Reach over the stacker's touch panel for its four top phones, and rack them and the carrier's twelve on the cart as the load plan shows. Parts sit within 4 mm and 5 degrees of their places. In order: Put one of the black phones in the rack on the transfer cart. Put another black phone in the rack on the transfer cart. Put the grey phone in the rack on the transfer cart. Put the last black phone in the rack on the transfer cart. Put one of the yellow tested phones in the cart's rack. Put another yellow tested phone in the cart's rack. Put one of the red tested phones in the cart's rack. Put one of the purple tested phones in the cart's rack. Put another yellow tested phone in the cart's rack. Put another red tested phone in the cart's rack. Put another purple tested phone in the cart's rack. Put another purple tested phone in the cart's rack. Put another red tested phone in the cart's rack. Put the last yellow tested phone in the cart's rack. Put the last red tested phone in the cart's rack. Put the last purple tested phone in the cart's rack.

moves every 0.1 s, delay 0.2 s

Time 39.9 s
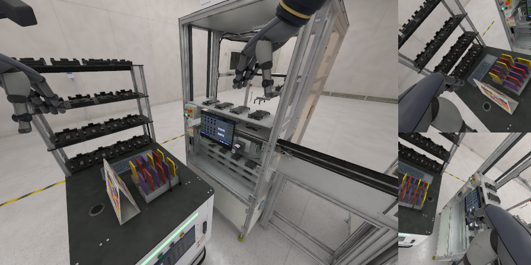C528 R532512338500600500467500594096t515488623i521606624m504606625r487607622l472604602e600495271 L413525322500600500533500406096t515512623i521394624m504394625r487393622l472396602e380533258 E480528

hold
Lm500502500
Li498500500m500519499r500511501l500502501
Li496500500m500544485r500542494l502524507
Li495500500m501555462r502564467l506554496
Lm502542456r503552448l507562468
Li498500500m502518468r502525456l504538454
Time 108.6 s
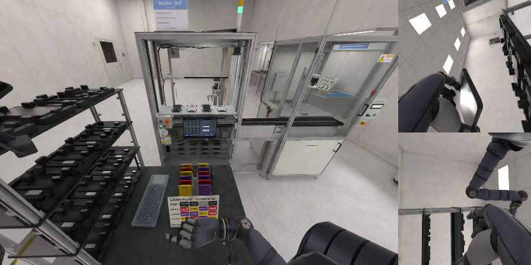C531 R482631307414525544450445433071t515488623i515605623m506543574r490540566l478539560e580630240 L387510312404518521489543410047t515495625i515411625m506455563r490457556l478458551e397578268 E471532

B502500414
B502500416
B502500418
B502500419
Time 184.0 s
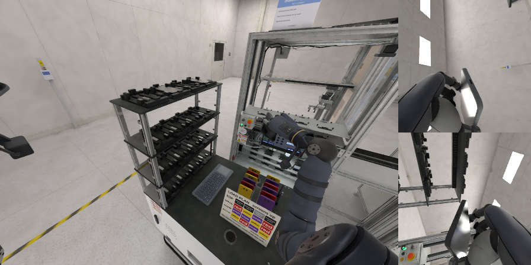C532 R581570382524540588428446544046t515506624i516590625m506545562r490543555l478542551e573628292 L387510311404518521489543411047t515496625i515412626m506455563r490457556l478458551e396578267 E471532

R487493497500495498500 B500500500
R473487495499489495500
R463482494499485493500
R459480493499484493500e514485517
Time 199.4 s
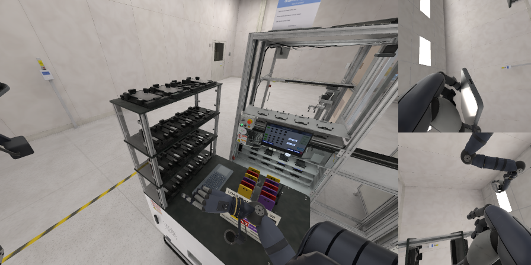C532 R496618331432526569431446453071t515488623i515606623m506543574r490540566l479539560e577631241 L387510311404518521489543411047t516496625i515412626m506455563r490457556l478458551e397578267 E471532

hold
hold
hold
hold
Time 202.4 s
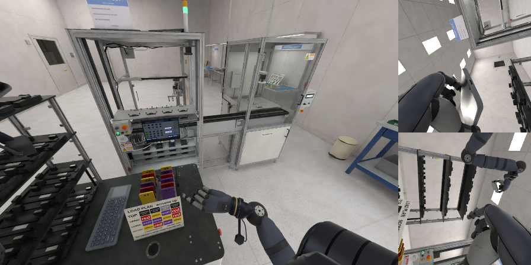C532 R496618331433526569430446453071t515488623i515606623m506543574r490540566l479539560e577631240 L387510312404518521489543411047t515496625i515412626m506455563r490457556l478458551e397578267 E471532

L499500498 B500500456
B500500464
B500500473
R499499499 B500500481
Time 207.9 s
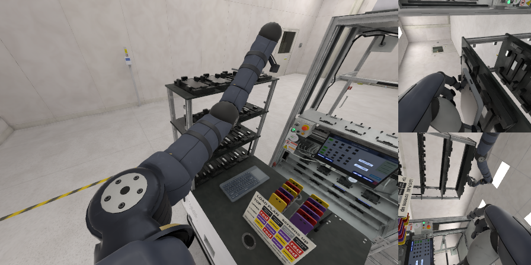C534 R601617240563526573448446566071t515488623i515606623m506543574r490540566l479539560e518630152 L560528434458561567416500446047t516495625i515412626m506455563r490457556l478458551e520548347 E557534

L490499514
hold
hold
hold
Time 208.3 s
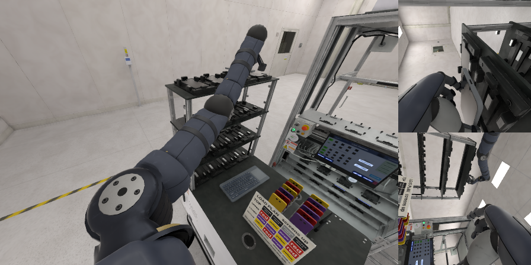C534 R601617240563526573448446566071t515488623i515606623m506543574r490540566l479539560e518630153 L554528443458561567416500447047t516495625i515412626m506455563r490457556l478458551e516543349 E557534

hold
hold
L500498499
hold
hold
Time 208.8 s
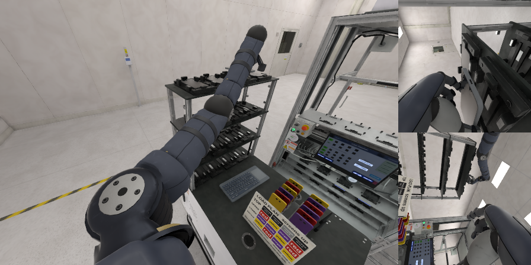C534 R601617240563526573448446566071t515488623i515606623m506543574r490540566l479539560e518630153 L554528443458561567415500447047t516495625i515412626m506455563r490457556l478458551e515544349 E557534

hold
hold
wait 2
L496508504
L493516510499500499500
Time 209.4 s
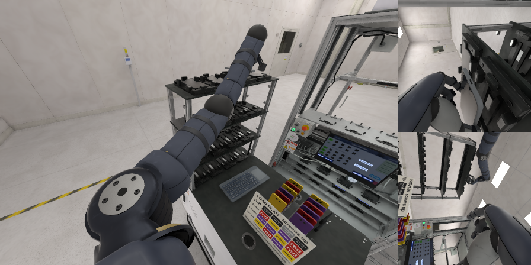C534 R601617240563526573448446566071t515488623i515606623m506543574r490540566l479539560e518630153 L554528443458561567415500447047t516495625i515412626m506455563r490457556l478458551e515543349 E557534

L492516510
L495510507
L498509503
L499509499
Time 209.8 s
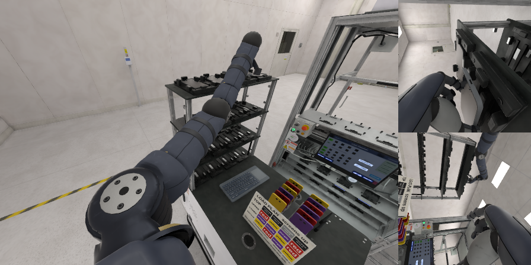C534 R601617240563526573448446566071t515488623i515606623m506543574r490540566l479539560e518630152 L552533446458562566415500447047t516495625i515412626m506455563r490457556l478458551e514546350 E557534

L500508498
L501506499t502474498
L500504500
hold
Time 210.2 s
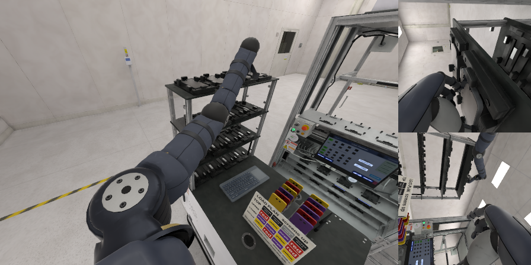C534 R601617240563526573448446566071t515488623i515606623m506543574r490540566l479539560e518630153 L552537447458562567415501447047t516495625i515412626m506455563r490457556l478458551e513551351 E557534

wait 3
Lt501486500i500513500
Lt500499500i500501500
Lt500501500i500499500
Lt500503500i500498500
Lt500503500i500497500
Lt500507500i500492500m500501502r500501502l500501501
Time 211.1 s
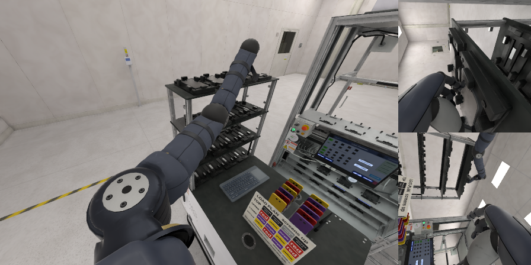C534 R601617240563526573448446566071t515488623i515606623m506543574r490540566l479539560e518630153 L552538447458562566415500447051t516498625i515409625m506455563r490457556l478458551e513551351 E557534

Lt500513498i500486498m500501505r500502504l500501504
Lm500500506r500503505l501502506
Lm500500506r500501506l500500504
Lm500500506l500500502
Lm500501505r500500504l500500502
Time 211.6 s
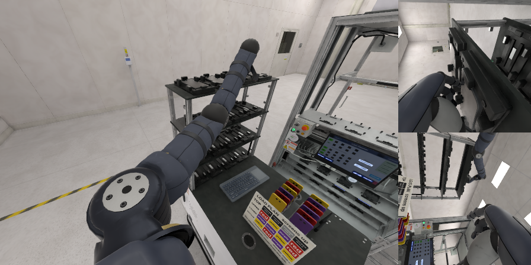C534 R601617240563526573448446566071t515488623i515606623m506543574r490540566l479539560e518630153 L552538447458562566415501447070t516510623i515395624m506456568r490460560l478460555e513551351 E557534

Lr500500502
Lt499501500r500500502
Ll501500501
Ll501500501
hold
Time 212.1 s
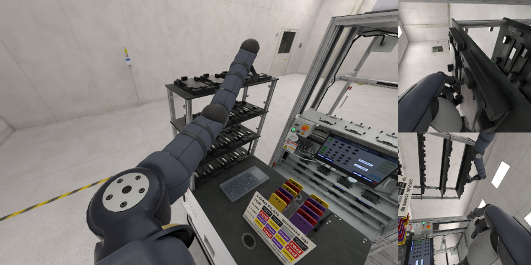C534 R601617240563526573448446566071t515488623i515606623m506543574r490540566l479539560e518630153 L552538447458562566415500447071t515512623i515394624m506456574r490460565l478460558e513552351 E557534

Ll500501501
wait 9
L500499500
hold
L502494496
L506484490
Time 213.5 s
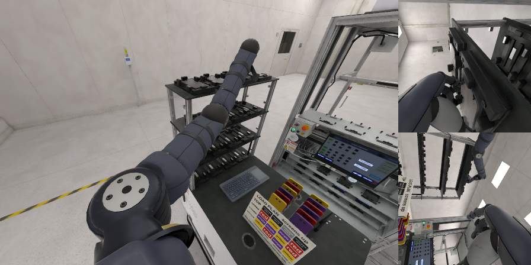C534 R601617240563526573448446566071t515488623i515606623m506543574r490540566l479539560e518630153 L552538447458562566415500447072t515512623i515394624m506456574r490459566l478461559e513551351 E557534

L513479479
L522485466
L528492457
L530497455
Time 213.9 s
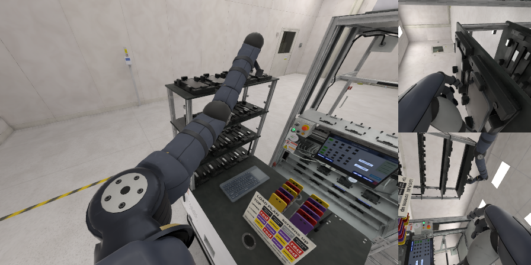C534 R601617240563526573448446566071t515488623i515606623m506543574r490540566l479539560e518630152 L554533442459562566415501447072t515512623i515394624m506456574r490459566l478461559e515549350 E557534

L528504456502501499500
L523517458505504497500
L516531464507507495500
L509543473510510494500
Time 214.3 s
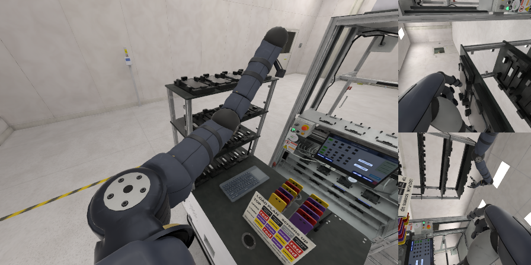C534 R601617240563526573448446566071t515488623i515606623m506543574r490540566l479539560e517630153 L566531424460561568415502448072t515512623i515394624m506456574r490459566l478461559e522556346 E557534

L503547478511511493500
L501547479512512493500
L500543478512512493500
L500539475512512493500
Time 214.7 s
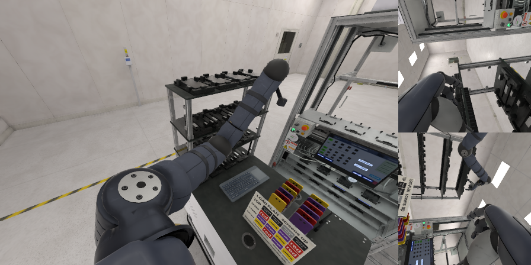C534 R601617240563526573448446566071t515488623i515606623m506543574r490540566l479539560e518630153 L572546411475554581409516461072t515512623i515394624m506456574r490459566l478461559e516583344 E557534

L499535474512511493500
L498532473512512493500
L497529472512512493500
L495526471512512492500
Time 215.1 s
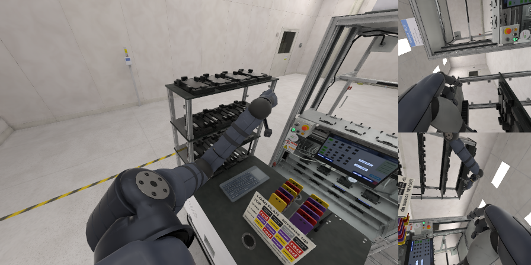C534 R601617240563526573448446566071t515488623i515606623m506543574r490540566l479539560e518630153 L573563401495539592407532482072t515512623i515394624m506456574r490459566l478461559e500607338 E557534

L494524470512512492500
L494521469512511493500
L492518468513511493500
L490516466513512493500
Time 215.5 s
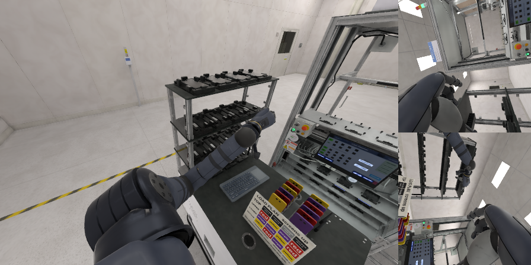C534 R601617240563526573447446566071t515488623i515606623m506543574r490540566l479539560e518630153 L572573389516522596410544505072t515512623i515394623m506456574r490459566l478461559e482621329 E557534

L488514466512512493500
L487512466512512492500
L486510465513512492500
L484508464513512493500
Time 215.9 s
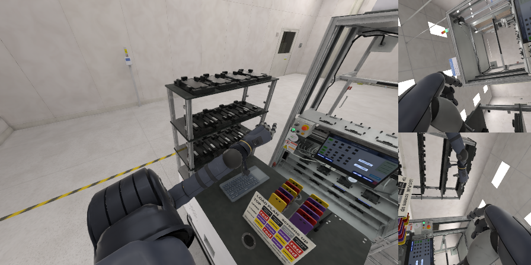C534 R601617240563526573448446566071t515488623i515606623m506543574r490540566l479539560e518630153 L568580374534502594418550529072t515512623i515394623m506456574r490459566l478461559e466629316 E557534

L482506463512512493500
L480504463512512492500
L478503464512511492500
L476501464513511492500
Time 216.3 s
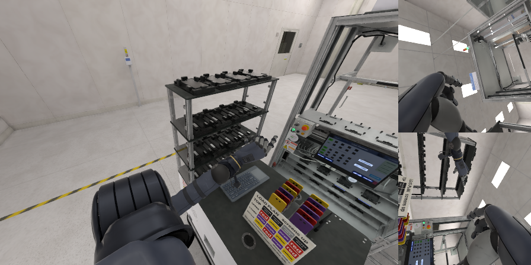C534 R601617240563526573448446566071t515488623i515606623m506543574r490540566l479539560e518630153 L562582358549481585431551552072t515512623i515394623m506456574r490459566l478461559e454633300 E557534

L474499463513512492500
L472498464512512492500
L473498467511511493500
L477498472510509494500
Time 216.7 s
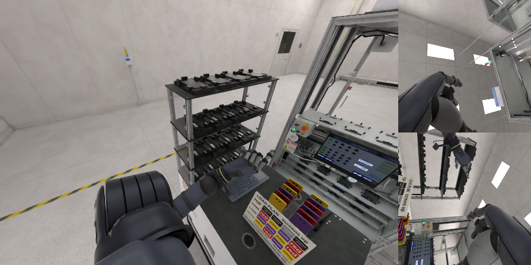C534 R601617240563526573448446566071t515488623i515606623m506543574r490540566l479539560e518630153 L552582342560460570447546571072t515512623i515394623m506456574r490459566l478461559e444633286 E557534

L484498480507506495500
L493498491504503497500
hold
hold
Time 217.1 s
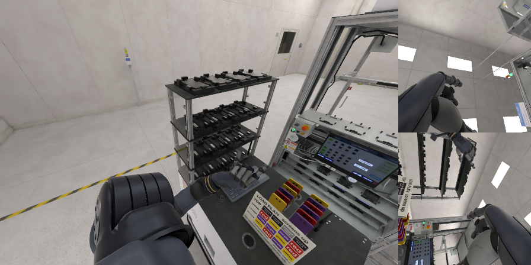C534 R601617240563526573447446566071t515488623i515606623m506543574r490540566l479539560e518630153 L542581329564446555461540583072t515512623i515394623m506456574r490459566l478461559e436629280 E557534

hold
hold
hold
L499500501
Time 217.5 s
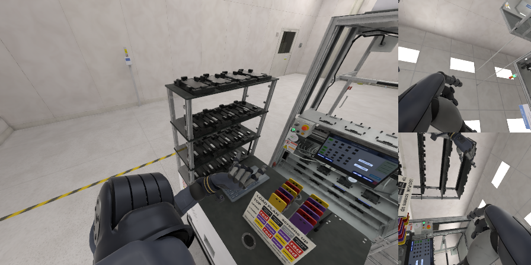C534 R601617240563526573448446566071t515488623i515606623m506543574r490540566l479539560e518630153 L542581328564445554462539584072t515512623i515394623m506456574r490459566l478461559e436629280 E557534

hold
hold
hold
hold
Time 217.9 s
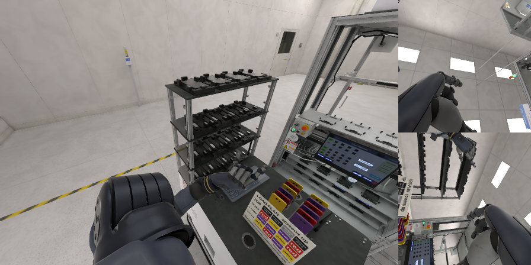C534 R601617240563526573448446566071t515488623i515606623m506543574r490540566l479539560e518630153 L541581329564445554462539584072t515512623i515394623m506456574r490459566l478461559e436629280 E557534

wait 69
B500500503
B500500510
B500500519
B500500529
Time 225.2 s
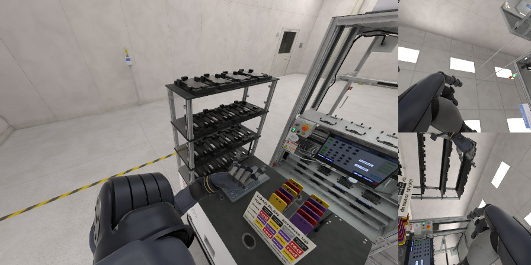C534 R601617240563526573448446566071t515488623i515606623m506543574r490540566l479539560e517630153 L541581329564445554462539584072t515512623i515394623m506456574r490459566l478461559e436629280 E557534

R500500501 B500500537
L499500501 B500500545
B500500552
R499500501 B500500559
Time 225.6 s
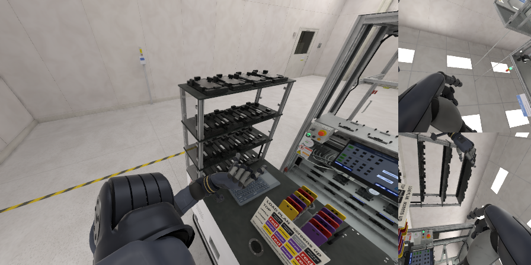C534 R601617240563526573448446566071t515488623i515606623m506543574r490540566l479539560e517630152 L541581329564445554462539584072t515512623i515394623m506456574r490459566l478461559e437629281 E557534

B500500565
B500500570
L499500500 B500500574
B500500578
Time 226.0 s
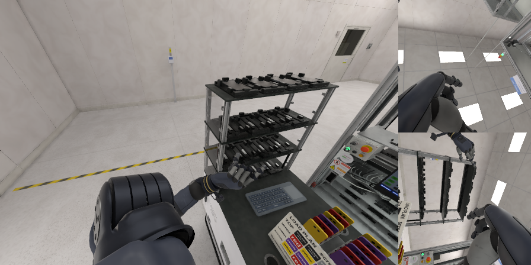C534 R601617240563526573448446566071t515488623i515606623m506543574r490540566l479539560e516630152 L541581329564445554462539584072t515512623i515394623m506456574r490459566l478461559e437629282 E557534

B500500581
B500500583
B500500583
B500500583
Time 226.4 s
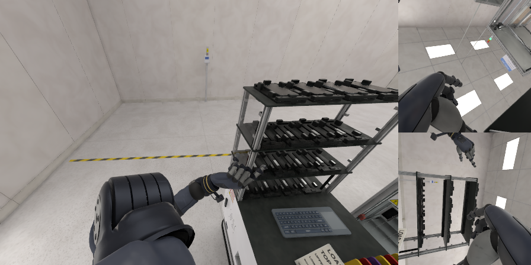C534 R601617240563526573448446566071t515488623i515606623m506543574r490540566l479539560e515630152 L541581329564445554462539584072t515512623i515394623m506456574r490459566l478461559e438629282 E557534

B500500582
B500500581
B500500578
L500500500 B500500574
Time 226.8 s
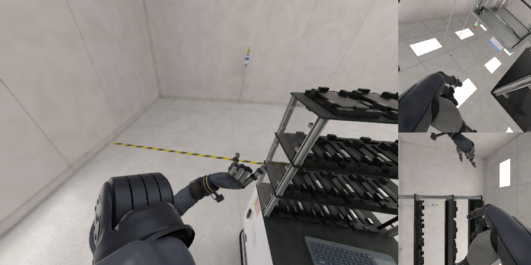C534 R601617240563526573448446566071t515488623i515606623m506543574r490540566l479539560e516630152 L541581329564445554462539584072t515512623i515394623m506456574r490459566l478461559e437629282 E557534

B500500568
B500500563
B500500557
B500500550
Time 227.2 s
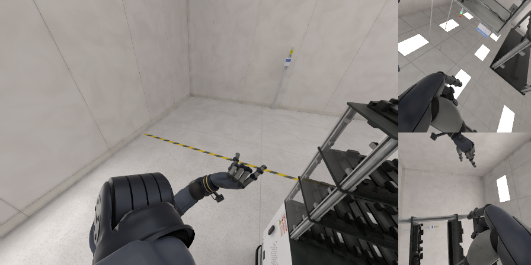C534 R601617240563526573448446566071t515488623i515606623m506543574r490540566l479539560e516630152 L541581329564445554462539584072t515512623i515394623m506456574r490459566l478461559e437629281 E557534

B500500542
B500500534
R501500499 L501500499 B500500526
B500500517
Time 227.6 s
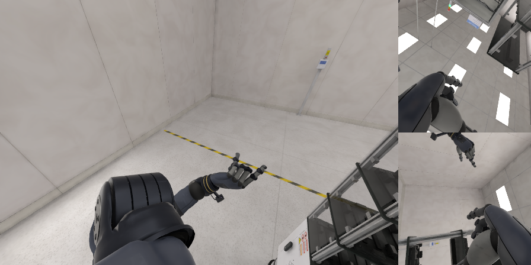C534 R601617240563526573448446566071t515488623i515606623m506543574r490540566l479539560e517630152 L541581329564445554462539584072t515512623i515394623m506456574r490459566l478461559e437629281 E557534

R500500498 L501500499 B500500508
R500500499 B499500504
B496500506
B491500512
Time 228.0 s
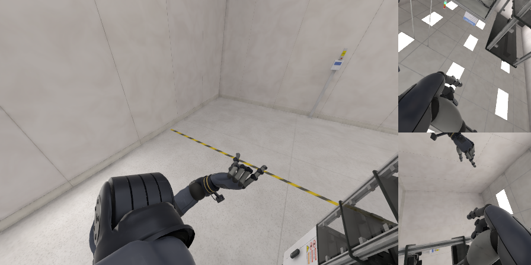C534 R601617240564526573448446566071t515488623i515606623m506543574r490540566l479539560e518630153 L541581328564445554462539584072t515512623i515394623m506456574r490459566l478461559e436629280 E557534

B487500519
B484500525
B480499531
R499499500 L499500500 B476499537
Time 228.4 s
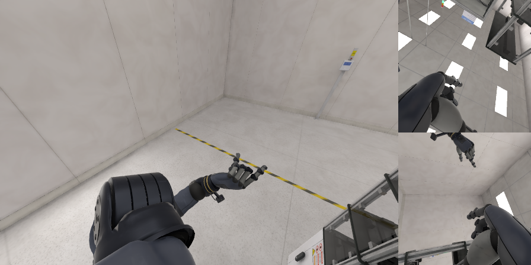C534 R601617240563526573448446566071t515488623i515606623m506543574r490540566l479539560e517630153 L541581329564445554462539584072t515512623i515394623m506456574r490459566l478461559e437629281 E557534

B472499542
B469499546
L498499499 B465498552
R499500500 B462498558
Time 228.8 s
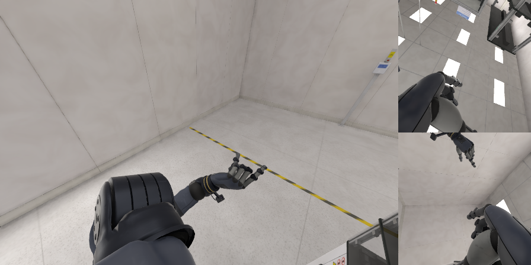C534 R601617240563527573448446566071t515488623i515606623m506543574r490540566l479539560e517630153 L541581329564445554462539584072t515512623i515394623m506456574r490459566l478461559e438629281 E557534

B459498561
B457497565
B454497570
B451497572
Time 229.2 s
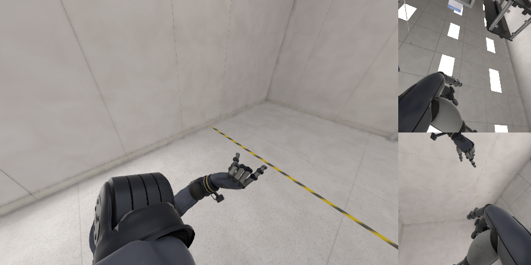C534 R601617240563526573448446566071t515488623i515606623m506543574r490540566l479539560e518630153 L541581329564445554462539584072t515512623i515394623m506456574r490459566l478461559e439629282 E557534

L499499499 B449496575
B448496580
B447496580
B445496581
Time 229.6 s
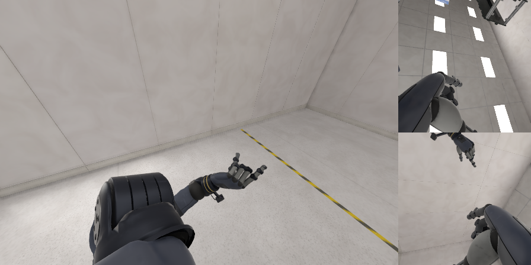C534 R601617240563526573448446566071t515488623i515606623m506543574r490540566l479539560e518630153 L541581329564445554462539584072t515512623i515394623m506456574r490459566l478461559e440629283 E557534

B444495584
B443495586
R499499499 B443495585
B442495585
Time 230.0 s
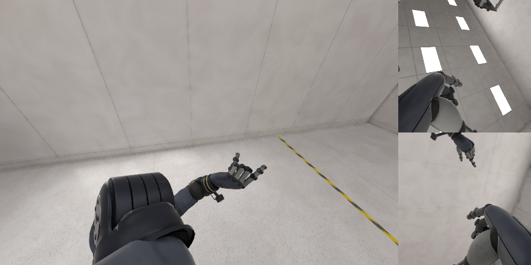C534 R601617240563526573448446566071t515488623i515606623m506543574r490540566l479539560e518630153 L541581329564445554462539584072t515512623i515394623m506456574r490459566l478461559e440629283 E557534

B442495586
B443495585
B444495583
L501500499 B445495582
